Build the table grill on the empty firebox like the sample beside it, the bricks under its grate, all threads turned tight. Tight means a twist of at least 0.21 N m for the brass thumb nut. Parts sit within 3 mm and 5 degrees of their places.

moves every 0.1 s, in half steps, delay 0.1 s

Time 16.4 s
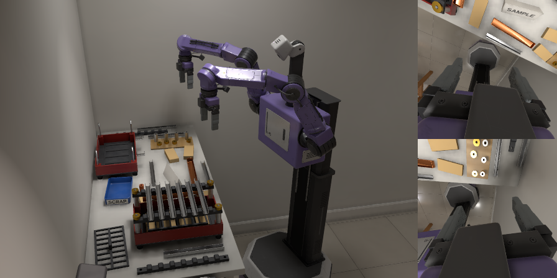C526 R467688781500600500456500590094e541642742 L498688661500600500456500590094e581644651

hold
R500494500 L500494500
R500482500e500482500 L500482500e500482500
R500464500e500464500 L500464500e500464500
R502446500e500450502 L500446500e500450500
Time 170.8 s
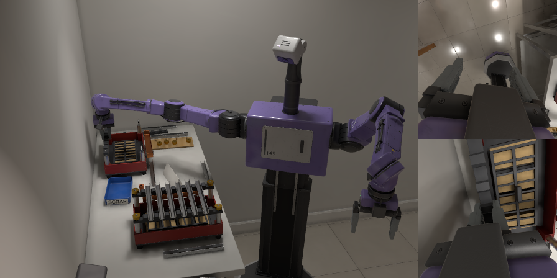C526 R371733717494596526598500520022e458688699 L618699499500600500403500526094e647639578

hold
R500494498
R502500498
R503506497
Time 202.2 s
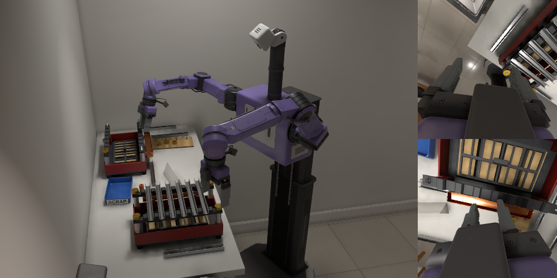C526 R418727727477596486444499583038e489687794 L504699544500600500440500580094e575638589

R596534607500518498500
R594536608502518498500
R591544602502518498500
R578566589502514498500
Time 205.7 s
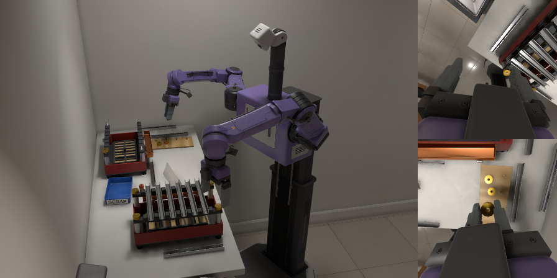C526 R439724761476597490461500592027e525684805 L504699543500600500440500580094e575638589

R351492487500504502500
R351498487500504502500
R352500489501504504500
R352500489500504502500
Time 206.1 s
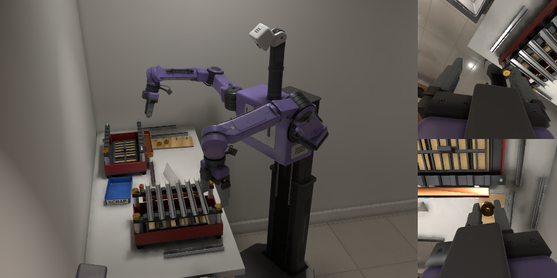C526 R413721759477597490463501593027e500683800 L504699543500600500440500580094e575638589

R352502489501504504500
R352502489501504504500
R360502489501504504500
R371500491503504503500
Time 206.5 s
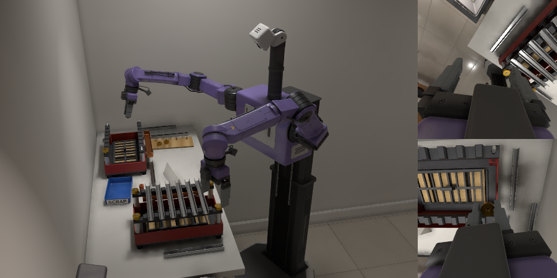C526 R387721757477597490465501594027e478686786 L504699544500600500440500580094e575638589

R389500491503504503500
R410498492
R441500495
R473500498502502502500
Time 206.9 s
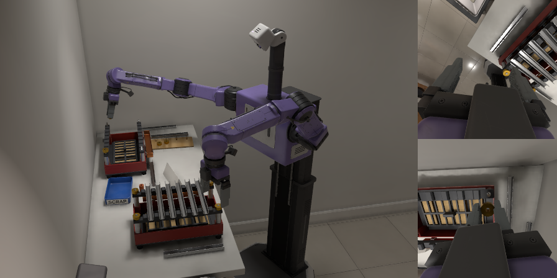C526 R366721755476597490466501594027e461684763 L504699543500600500440500580094e575638589

R492498502
hold
hold
hold
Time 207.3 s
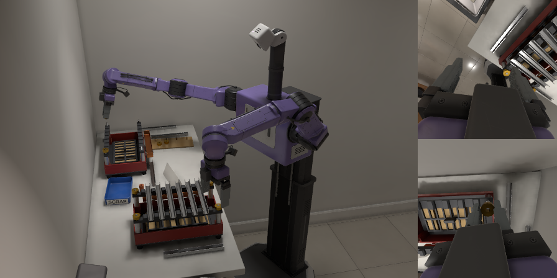C526 R362721755476597491467500594027e458682754 L504699543500600500440500580094e575638589

hold
hold
R500502500
R500512500
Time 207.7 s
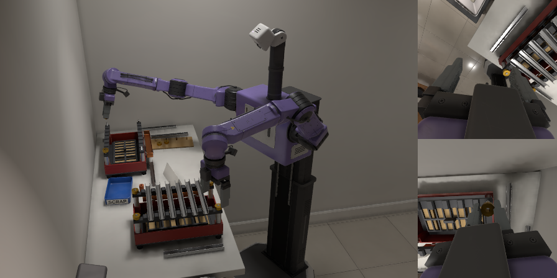C526 R362721755476597492467500594027e458682754 L504699543500600500440500580094e575638589

R500524498
R500526498
R500522500
R500526502
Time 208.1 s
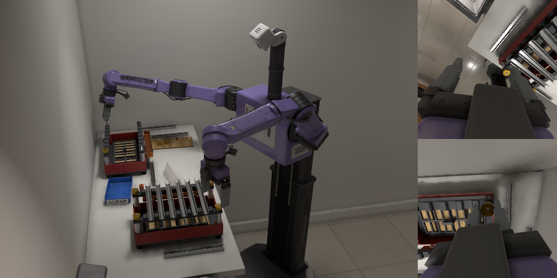C526 R362724754476597492467500594027e458684755 L504699543500600500440500580094e575638589

R502532500
R500526500
R500514500
R500502500
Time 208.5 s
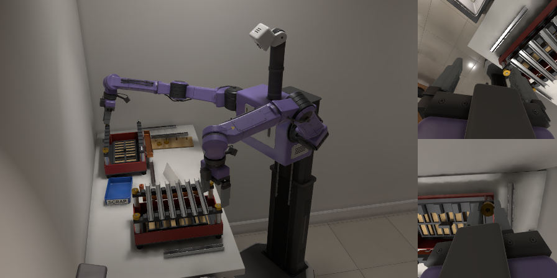C526 R362730754476597492467500594027e459686757 L504699543500600500440500580094e575638589

hold
hold
R500500500500500500510
R500500500500500500508
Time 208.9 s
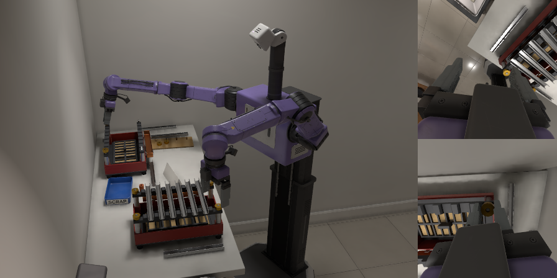C526 R362730754476597492467500594028e459686757 L504699543500600500440500580094e575638589

hold
hold
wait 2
R502470500
R510440500
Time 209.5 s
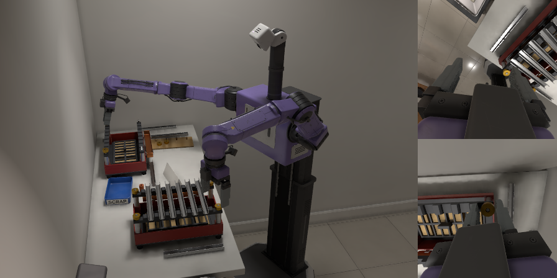C526 R362730754476597492467500594035e459686757 L504699543500600500440500580094e575638589

R537424502501498496500e518490543
R571428504503494493503
R604454507504492489500
R629490509505490487500
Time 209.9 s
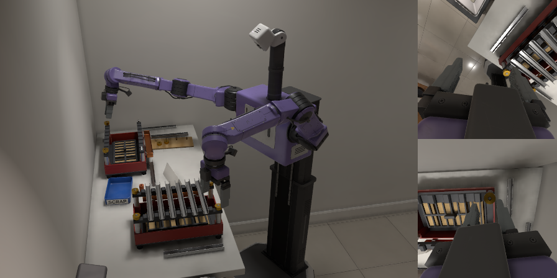C526 R368719754478597492466500594038e462684763 L504700543500600500440500580094e575638589

R648522509506488482500
R656536507506486482503
R657538505506486480500
R658540507506488480500
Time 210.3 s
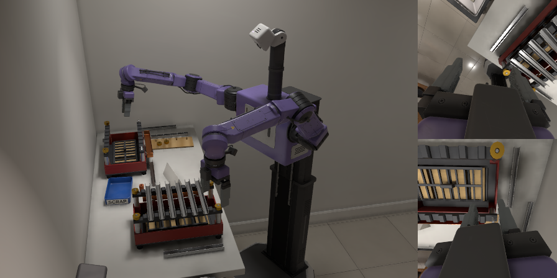C526 R392719756485599495460499591041e477686785 L504699544500600500440500580094e574638589

R649554507506488482500e594492563
R635572508507490484500e590488551
R608600506505490487500
R577622503504494489500
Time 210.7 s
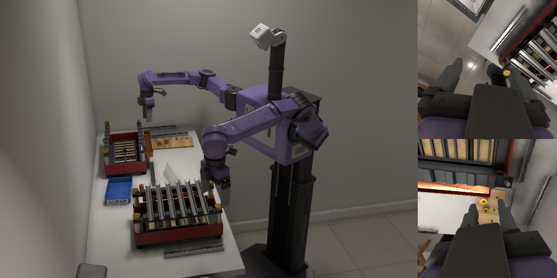C526 R419728757495600499453499588041e495685798 L504699543500600500440500580094e574638589

R545622500
R521602501
R506564501
R502530500
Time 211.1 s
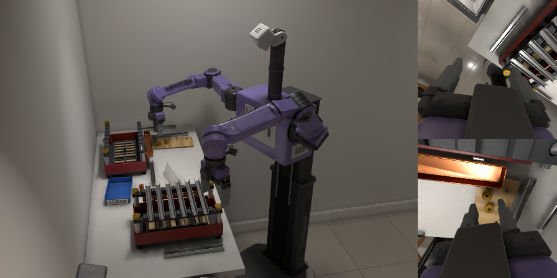C526 R429749757499600500451499587041e501685800 L504699543500600500440500580094e575638589

R502508500
hold
hold
hold
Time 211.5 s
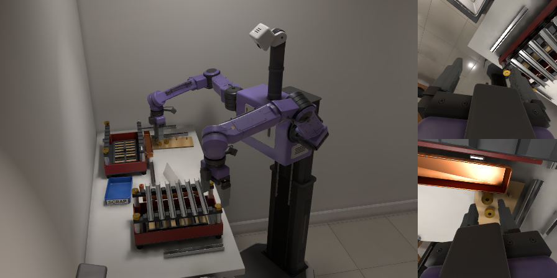C526 R429753758500600500450500587041e501685800 L504699543500600500440500580094e575638589

hold
hold
R498498500
hold
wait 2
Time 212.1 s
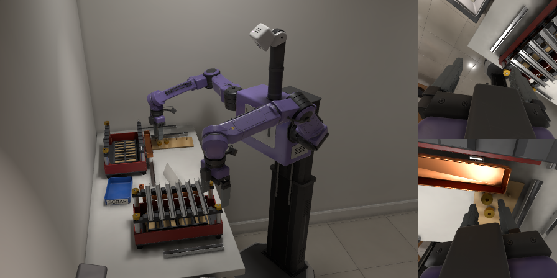C526 R429753758500600500450500587041e501685800 L504699543500600500440500580094e575638589

R500526498500498500500
R500548498
R502558500500498498500
R500546500
R500528500
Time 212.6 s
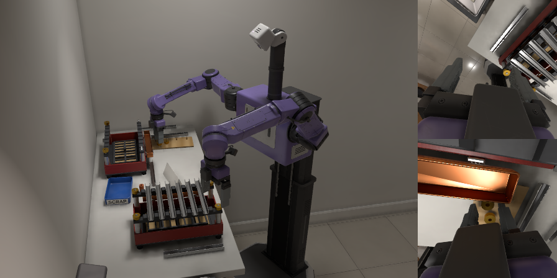C526 R429760757500600500450500586041e499686800 L504699543500600500440500580094e575638589

hold
hold
hold
R500498502500500500460
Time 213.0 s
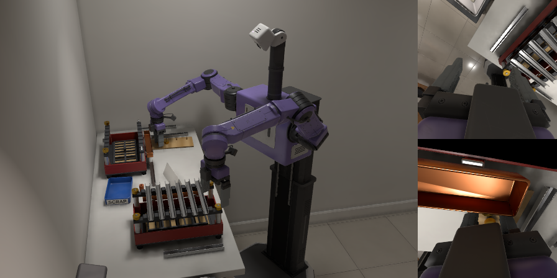C526 R429763757500600500449500586041e498686799 L504699543500600500440500580094e575638589

hold
R500500500
hold
hold
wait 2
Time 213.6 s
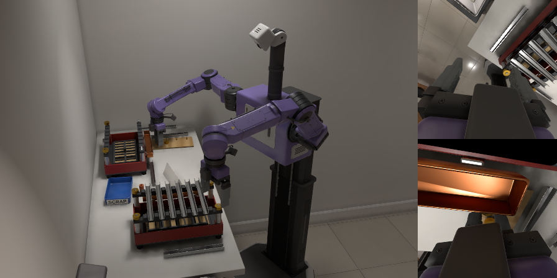C526 R429763757500600500450500586027e498686799 L504699543500600500440500580094e575638589

R500474500
R500446500
R500408500
R500384500
R496368501
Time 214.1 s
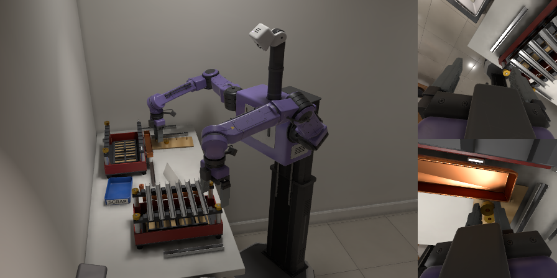C526 R429755757500600500449500586027e500686800 L504699543500600500440500580094e575638589

R486368503500498500500
R459380507500496500500
R429398512502494500500
R400430519502494500500
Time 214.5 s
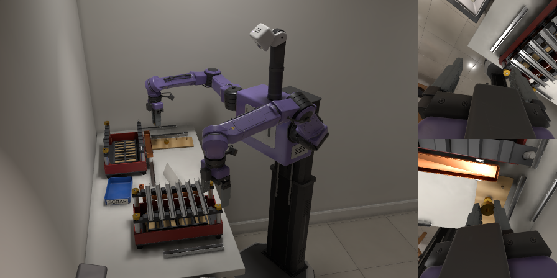C526 R426731758500600500449500586027e499684800 L504699543500600500440500580094e575638589

R388462522500492500500
R400486519500492500500
R425496513
R459500507
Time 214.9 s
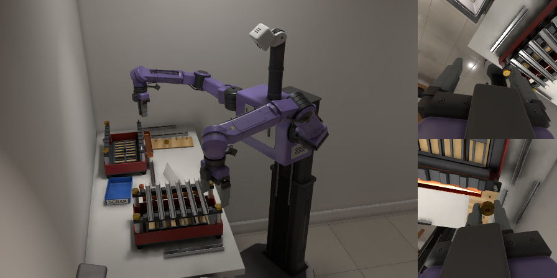C526 R408722762501600499445501583027e485685791 L504699543500600500440500580094e575638589

hold
hold
hold
hold
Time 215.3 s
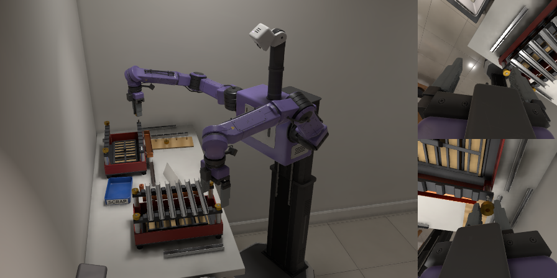C526 R403722763500600500444500583027e481686788 L504699543500600500440500580094e575638589

hold
R498512500
R500522500
R500526502
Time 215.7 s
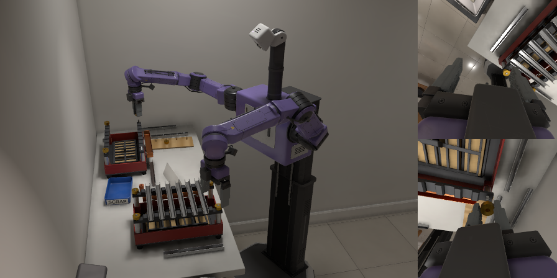C526 R403723763500600500444500583027e481686788 L504699543500600500440500580094e575638589

R500524502
R500528500
R500532500
R500526500
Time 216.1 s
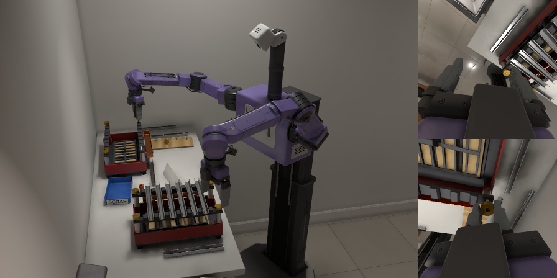C526 R403728763500600500444500583027e481686789 L504699543500600500440500580094e575638589

hold
hold
hold
R500502500500500500510
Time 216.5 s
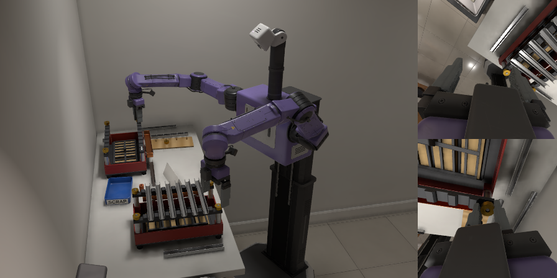C526 R403731763500600500444500583027e482686789 L504699543500600500440500580094e575638589

R500502500500500502508
hold
hold
R500498500
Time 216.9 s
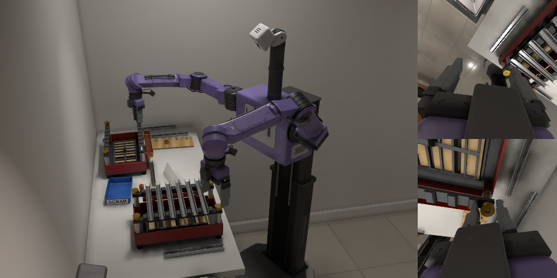C526 R403731763500600500444500583035e482686790 L504699543500600500440500580094e575638589

hold
hold
hold
R502498500500498500504
R502498500500488500500
